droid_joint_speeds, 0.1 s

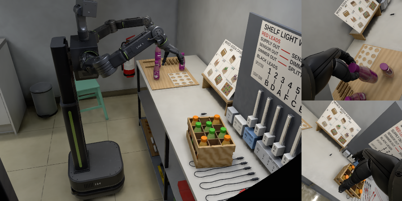R joints 153 72 -127 89 98 -79 14, 499 -442 1252, 0 0 -100, 100 -1 0, 81, tips 13 -10 103, 18 89 104, 3 90 105, -11 90 102, -24 88 86. L joints 98 54 -88 77 94 -62 -2, 633 298 1100, 0 0 -100, -90 43 0, 23, tips 13 -19 104, 20 -55 105, 5 -55 106, -8 -34 48, -18 -34 44. Torso joints 742. Base. Camera 75 -1662 1806, 21 83 -52, 97 -25 -1

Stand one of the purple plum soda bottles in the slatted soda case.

[0.00, 0.00, 0.00, 0.01, 0.00, 0.00, 0.00, 0.00, 0.000, 0.000, 0.000, 0.000, 0.000, 0.000, 0.000, 0.000, 0.000, 0.000, 0.000, 0.000, 0.000, 0.000, 0.000, 0.18, -0.48, -0.05, -0.26, -0.28, -0.16, 0.70, 0.90, 0.000, 0.000, 0.000, 0.000, 0.000, 0.000, 0.000, 0.000, 0.000, 0.000, 0.000, 0.000, 0.000, 0.000, 0.000, 0.001, 0.000, 0.000, 0.00]
